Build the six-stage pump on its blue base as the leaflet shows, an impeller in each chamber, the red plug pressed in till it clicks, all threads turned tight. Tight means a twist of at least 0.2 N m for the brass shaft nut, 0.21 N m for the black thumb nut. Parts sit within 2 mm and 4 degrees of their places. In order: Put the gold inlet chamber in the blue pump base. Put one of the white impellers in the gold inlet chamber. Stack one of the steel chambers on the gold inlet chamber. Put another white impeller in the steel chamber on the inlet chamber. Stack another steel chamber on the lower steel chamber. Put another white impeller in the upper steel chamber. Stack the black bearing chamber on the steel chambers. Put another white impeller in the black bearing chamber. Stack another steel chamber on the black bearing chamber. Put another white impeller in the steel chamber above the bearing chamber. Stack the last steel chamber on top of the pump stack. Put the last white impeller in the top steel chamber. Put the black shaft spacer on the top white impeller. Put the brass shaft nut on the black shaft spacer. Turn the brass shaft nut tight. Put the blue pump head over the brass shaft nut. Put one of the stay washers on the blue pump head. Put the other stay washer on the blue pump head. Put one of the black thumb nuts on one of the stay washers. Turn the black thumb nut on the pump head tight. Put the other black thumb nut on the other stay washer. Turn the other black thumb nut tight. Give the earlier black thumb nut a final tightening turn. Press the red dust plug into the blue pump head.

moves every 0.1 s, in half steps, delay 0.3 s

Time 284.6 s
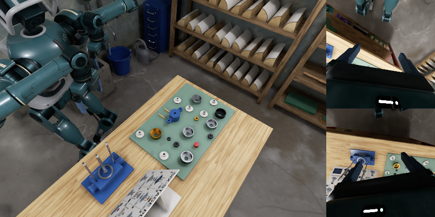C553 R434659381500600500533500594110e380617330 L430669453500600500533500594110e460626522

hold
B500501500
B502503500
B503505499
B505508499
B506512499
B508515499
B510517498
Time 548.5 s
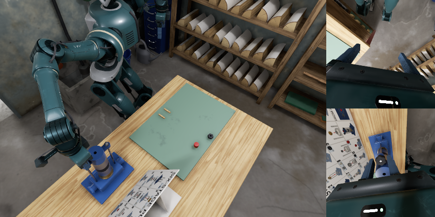C553 R435672321500600500416500554035e407610390 L503669521500600500517500598110e522625594

R500500500500492500500
R498500500500526500500
R500500500500558500500
R500500500500582500500
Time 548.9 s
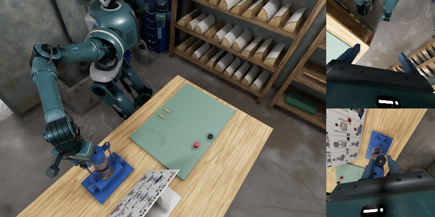C553 R435672321499600500400499505034e405613389 L503668521500600500517500598110e522625594

R500500500500594500500
R500500500500590500500
R500500500500558500500
hold
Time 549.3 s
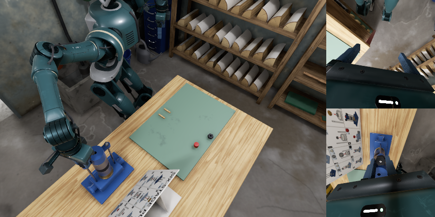C553 R435672321500600500413500549027e407610390 L503669521500600500517500598110e522625594

hold
hold
R500500500500538500500
R500500500500574500500
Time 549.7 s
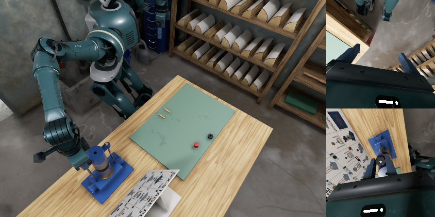C553 R435672321500600500435500576027e409608390 L503669521500600500517500598110e522625594

R500500500500570500500
R502500500500544500510e504496501
R500500500500508500508
R500500500500476500500
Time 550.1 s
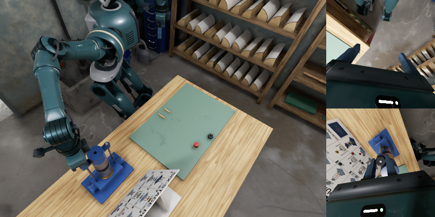C553 R435672321500600500463500593027e411606391 L503669521500600500517500598110e522625594

R500500500500442502500
R502500500500418500500
R500500500500406500500
R498500500500404500500
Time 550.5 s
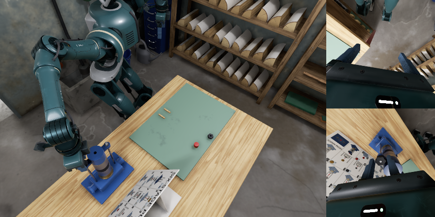C553 R435672321500600500466500594035e410607390 L503668521500600500517500598110e522625594

R500500500500404500500
R500500500500408500500
R500500500500430500500
R500500500500456500484
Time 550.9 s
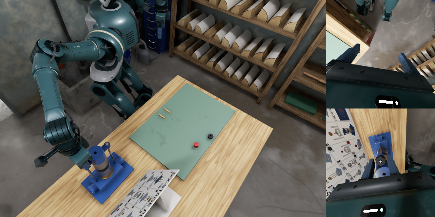C553 R435672321500600500412500547035e406611389 L503669521500600500517500598110e522625594

R500500500500492500500
R500500500500526500500
R500500500500558500500
R500500500500582500500
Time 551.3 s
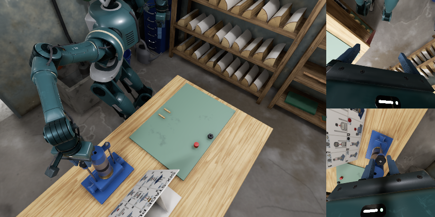C553 R435672321500600500400500504029e405612389 L503669521500600500517500598110e522625594

R500500500500594500500
R500500500500598500500e512486503
R500500500500596500500
R500500500500590500500
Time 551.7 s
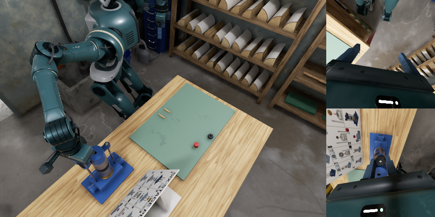C553 R435672321500600500409500541028e407610390 L503669521500600500517500598110e522625594

R500500500500570500500
R500500500500546500510
R500500500500510500506
R500500500500474500500
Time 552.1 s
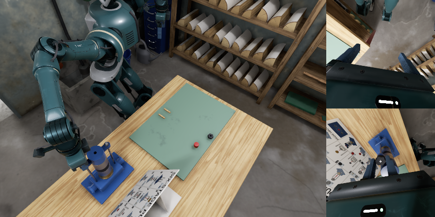C553 R435672321500600500456500590028e409607390 L503668521500600500517500598110e522625594

R500500500500440500500
R500500500500418500500
R500500498500406500500
R500500500500404500500
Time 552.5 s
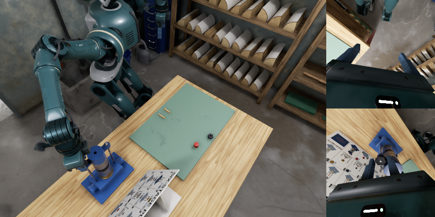C553 R435672321500600500461500592034e409607390 L503669521500600500517500598110e522625594

R500500500500406500500
R500500500500410500500
R500500500500430500500
R500500500500456500484
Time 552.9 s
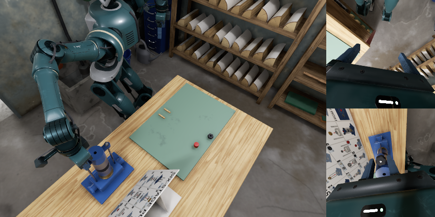C553 R435672321500600500412500547034e406611389 L503669521500600500517500598110e522625594

R500500500500492500500
R500500500500524500500
R500500500500558500500
R500500500500582500500e507490504
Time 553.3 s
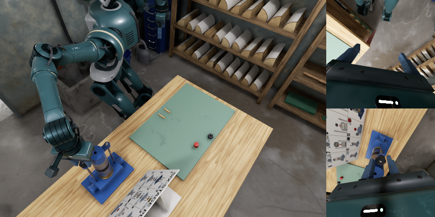C553 R435672321499600500400499505028e405612389 L503669521500600500517500598110e522625594

R500500500500594500500
R500500500500596500500
R500500500500598500500
R502500500500588500500
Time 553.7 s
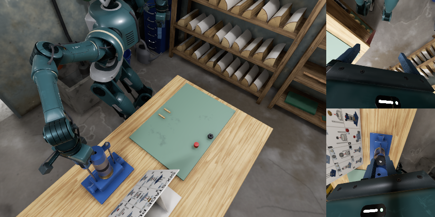C553 R435672321500600500409500541027e406611389 L503669521500600500517500598110e522625594

R502500500500554500500
R502500500500520500500
hold
hold
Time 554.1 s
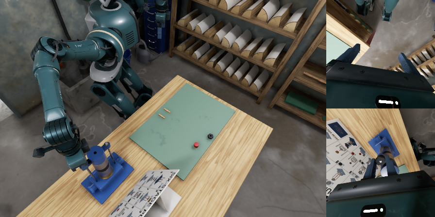C553 R435672321500600500456500590027e410607390 L503668521500600500517500598110e522625594

R500500500500516500500
R500500500500526500510
R502500500500506500508
R500500500500474500500
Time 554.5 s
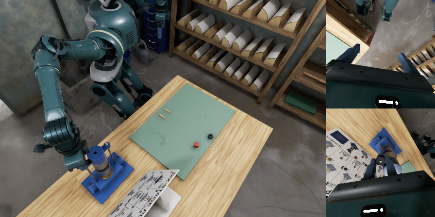C553 R435672321500600500465500594027e410606391 L503668521500600500517500598110e522625594

R500500500500442500500
R500500500500418502500
R500500500500406500500
R500500500500406500500
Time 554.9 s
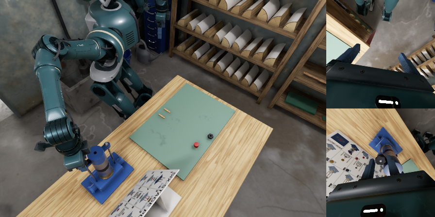C553 R435672321500600500461500592035e410607390 L503669521500600500517500598110e522625594

R498500498500406500500
R500500500500408500500
R500500500500430500500
R500500500500456500484e490514498
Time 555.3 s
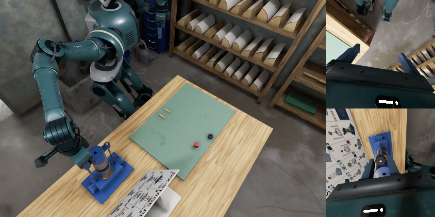C553 R435672321500600500412500547035e406611389 L503668521500600500517500598110e522625594

R500500500500492500500
R500500500500524500500
R500500500500558500500
R500500500500582500500
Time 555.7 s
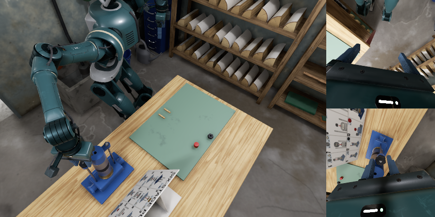C553 R435672321500600500400500506034e405613389 L503669521500600500517500598110e522625594

R500500500500594500500
R500500500500598500500
R500500500500596500500
R500500500500590500500
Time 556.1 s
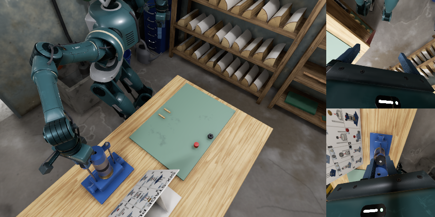C553 R435672321500600500413500549028e407610390 L503668521500600500517500598110e522625594

R500500500500570500500
R500500500500544500510
R500500500500510500506
R500500500500476500500
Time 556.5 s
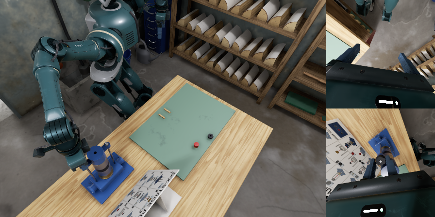C553 R435672321500600500462500593028e410606391 L503669521500600500517500598110e522625594

R500500500500440500500
R500500500500418500500
R502500498500408500500
R500500500500404500500e481522494
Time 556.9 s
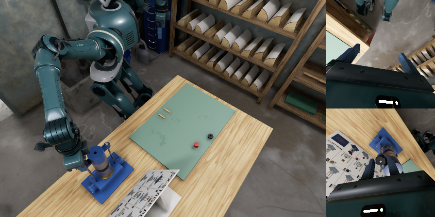C553 R435672321500600500461500592034e410607390 L503669521500600500517500598110e522625594

R500500500500404500500
R500500500500408500500
R500500500500430502500
R500500500500456502484
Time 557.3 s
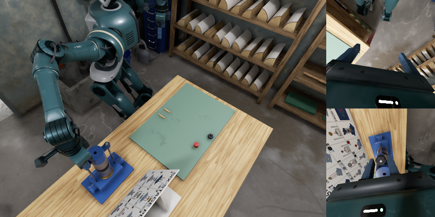C553 R435672321500600500412500547034e406611389 L503668521500600500517500598110e522625594

R500500500500492500500
R500500500500524500500
R500500500500558500500
R500500500500582500500
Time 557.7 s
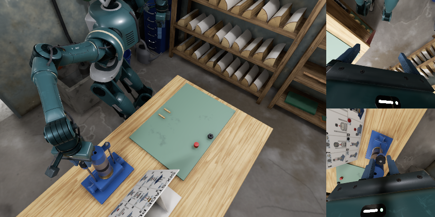C553 R435672321499600500400499506030e405613389 L503669521500600500517500598110e522625594

R500500500500594500500
R500500500498596500500
R500500500498596500500e509486504
R500500500500592500500
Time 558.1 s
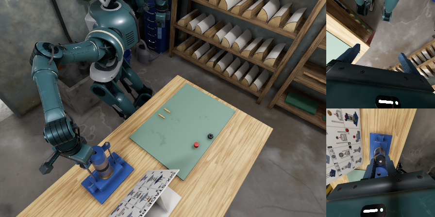C553 R435672321499600500413499549027e407610390 L503669521500600500517500598110e522625594

R500500500500572498500
R500500500500546500500
R500500500500524500500
hold
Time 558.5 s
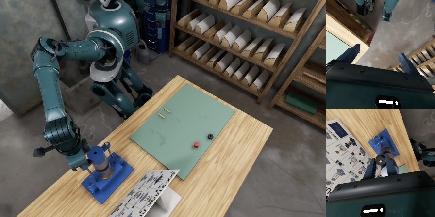C553 R435672321499600500463500593027e410607391 L503669521500600500517500598110e522625594

hold
R500500500500500500510
R500500500500500500508
hold
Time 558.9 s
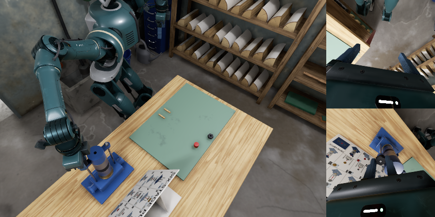C553 R435672321499600500477500597027e410606391 L503669521500600500517500598110e522625594

hold
hold
hold
R500482500
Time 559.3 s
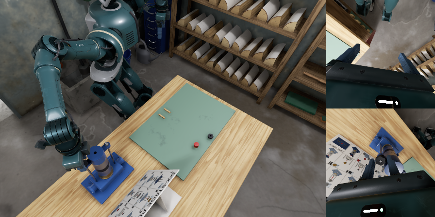C553 R435672321499600500477500597035e410606391 L503669521500600500517500598110e522625594

R505464503
R531460527
R562472555
R586484576
R598496585e510462529
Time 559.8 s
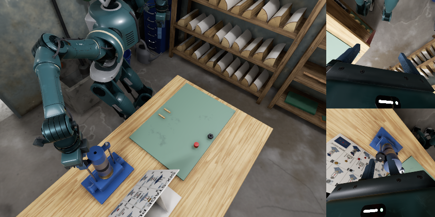C553 R438666323499600500477500597035e411603393 L503668521500600500517500598110e522625594

R597502587e495488513
R591502581e488506499
R567502560e490514492
R545500539e492516488
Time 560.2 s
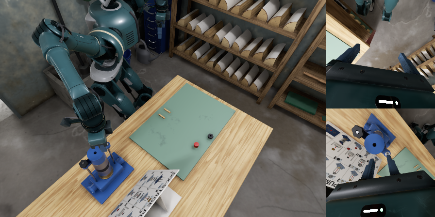C553 R455664338499600499477501597035e413596398 L503668522500600500517500598110e522625594

R522500519
hold
hold
hold
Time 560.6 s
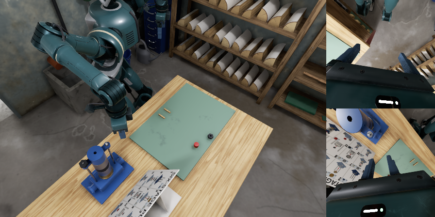C553 R468664349499600499477501597035e411598397 L503669521500600500517500598110e522625594

B504502500
B514508500
B524513500
B527515500
B520511501
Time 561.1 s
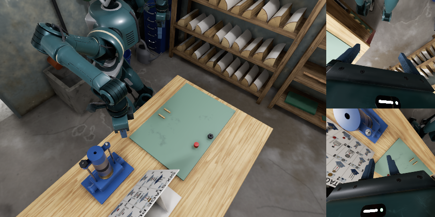C553 R468664350500600500477500597035e411598397 L504668522500600500517500598110e522625594

hold
hold
hold
hold
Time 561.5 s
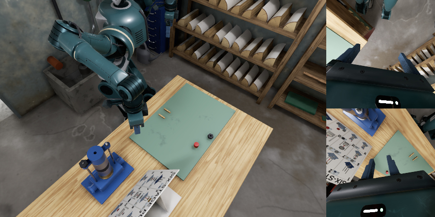C553 R480664354499600499477500597035e423598401 L515669526500600500517500599110e533625599

hold
hold
hold
Re493510494
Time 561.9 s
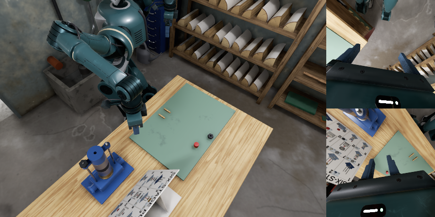C553 R479664353499600500477500597035e422598400 L514669525500600500517500599110e532625598

Re482530482
Re473548474
Re474556470
Re478558471
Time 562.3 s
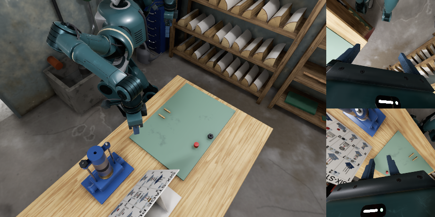C553 R479664353499600500477500597035e421599400 L514669525500600500517500599110e532625598

Re484560472
R500500500e490560473
Re493556476
hold
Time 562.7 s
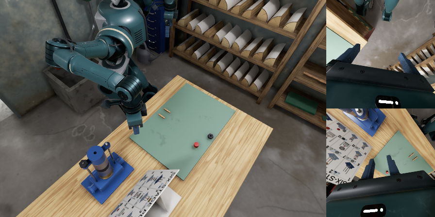C553 R479664353500600500477500597035e415613393 L514669525500600500517500599110e532625598

hold
hold
R513506505500480500507
R529514508500456500500
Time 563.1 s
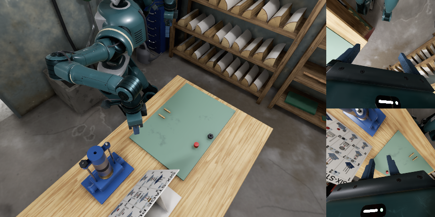C553 R479664353500600500477500597035e414621390 L514668525500600500517500599110e532625598

R546524514500432500500e528532475
R557530519500418500500
R563532520500410500500
R561530520500410500500
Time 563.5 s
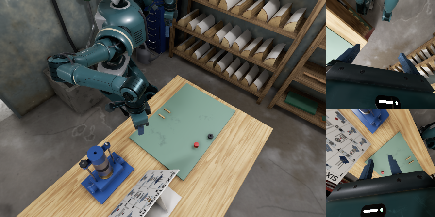C553 R484667355499600500450500587042e418624387 L514669525500600500517500599110e532625598

R561530520500410500500
R563532520500408500500
R563532520500408500500
R561532520500410500500
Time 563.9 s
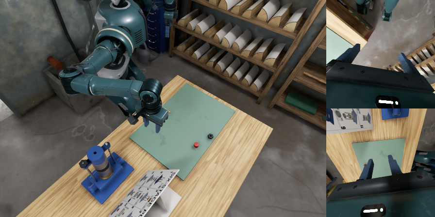C553 R496673359499600500411500545042e425631382 L514669525500600500517500599110e532625598

R561532520500410498500e572592491
R563532520500408498500e568568499
R563530520500408500500e561540503
R561530520500408500500e556522504
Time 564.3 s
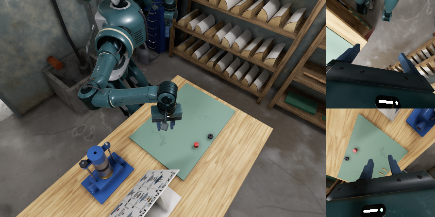C553 R509680363499600500402499479042e438647377 L514668525500600500517500599110e532625598

R561530520500408500500e554514506
R563532520498408500500e554514508
R563532520498408498500e551512509
R561530520500408498500e551510511
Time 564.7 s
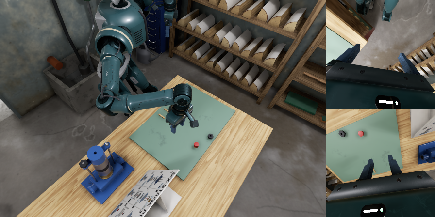C553 R524687368499600500443500418042e455658378 L514669525500600500517500599110e532625598

R561530520500408500500
R561532520500408500500
R561532520500408500500
R561530520500408498500
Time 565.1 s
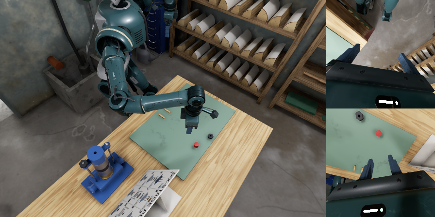C553 R536693372499600500500500400042e464660380 L514669525500600500517500599110e532625598

R563530520500408498500
R563530520500408498500
R561532520498410500500
R559534519498410500500
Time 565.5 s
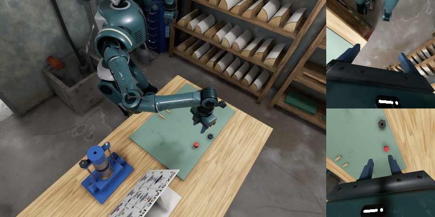C553 R551700376499600500569501427042e479663386 L514668525500600500517500599110e532625598

R558540517500414500500
R552548516500422500500
R532546511500450498500
R513538505500478498500
